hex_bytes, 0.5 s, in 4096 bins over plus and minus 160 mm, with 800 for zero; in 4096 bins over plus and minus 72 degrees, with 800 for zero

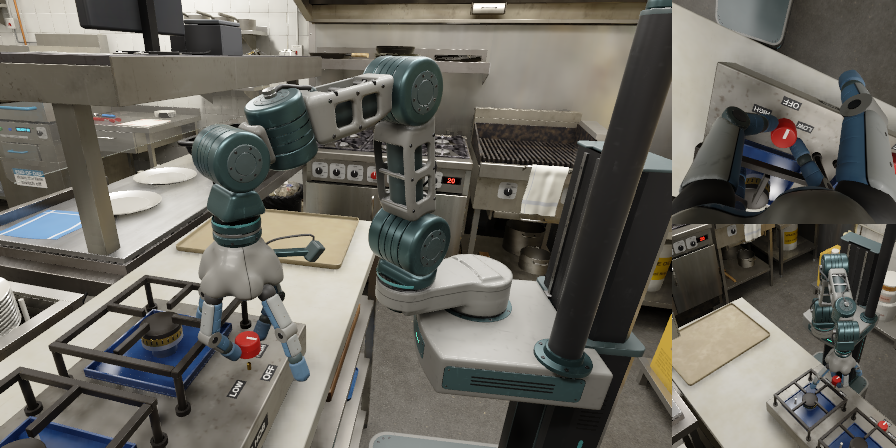R -118 372 457, 0 100 1, -59 1 -81, 28, tips 0 -24 156, 99 0 155, 0 23 157, -98 0 156. Base. Camera 1400, 1 39 92, 100 -2 0

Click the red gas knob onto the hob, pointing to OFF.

7F98009727FB7FF807EB08008147E67F08007FF8007E67D3800800800800800800
